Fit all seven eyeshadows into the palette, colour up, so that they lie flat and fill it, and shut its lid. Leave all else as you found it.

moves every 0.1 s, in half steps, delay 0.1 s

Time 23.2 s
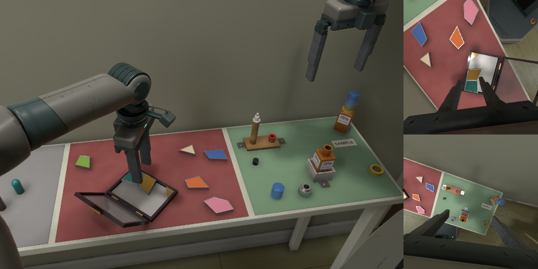C543 R582612428500600500594500535128e644569374 L468666393500600500480500402051e418589324

L649496440498454499500
L651496438500454500500
L651498438500454500500e574482539
L642498442500456500500e577484539
L625498448498460499500e574482533
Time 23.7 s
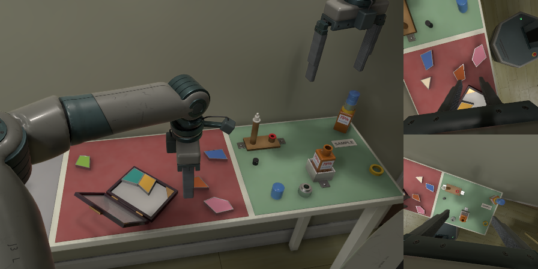C543 R582612428500600500594500535128e644569374 L498666382500600500511500401051e430585330

L593498460500470497500
L562500473500480497500
L531504484
L514510493
L504514495
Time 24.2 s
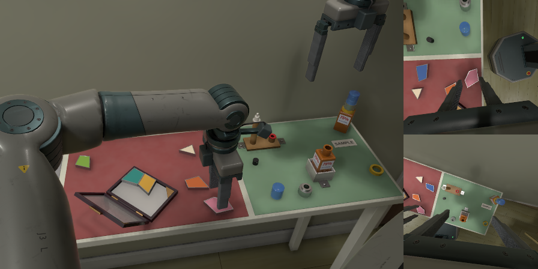C543 R582612428500600500594500535128e644569374 L514666376500600500528500404051e440582335

L500514497
L500510497
hold
hold
hold
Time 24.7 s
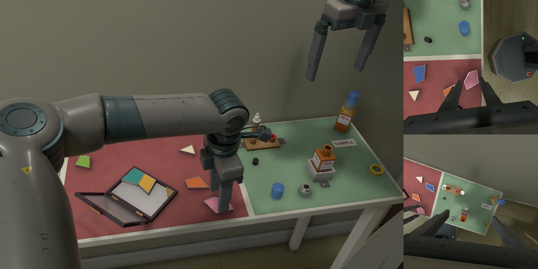C543 R582612428500600500594500535128e644569374 L514669376501600500528500404051e441584335

hold
L498502499500500500509
L497508497499500502500
L497518497
L498526496
L500524497
